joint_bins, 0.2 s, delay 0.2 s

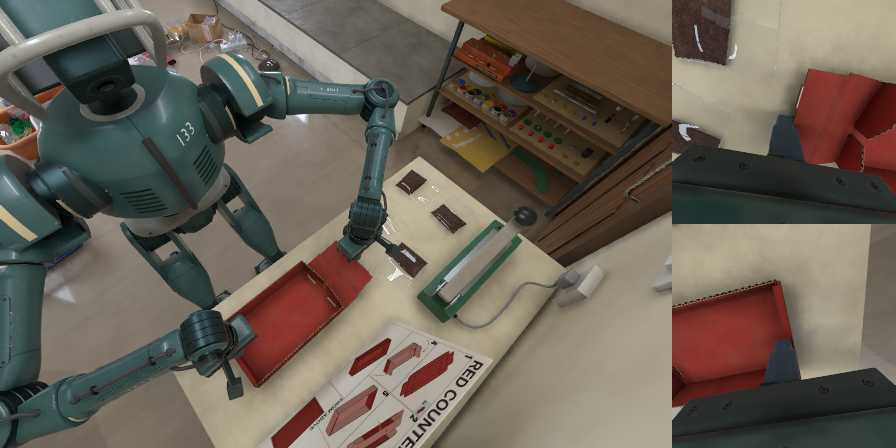R joints 68 35 -75 111 74 -99 74, 403 -116 69, 0 -1 -100, -2 -100 1, 0. L joints 75 59 -89 112 79 -81 53, 411 247 34, 1 -3 -100, -2 -100 3, 0. Torso joints 357. Base. Camera 597 -31 779, -34 36 -87, 69 73 3

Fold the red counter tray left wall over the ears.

128 128 128 128 128 128 128 0 132 123 138 131 144 127 134 35 128 128 128 128
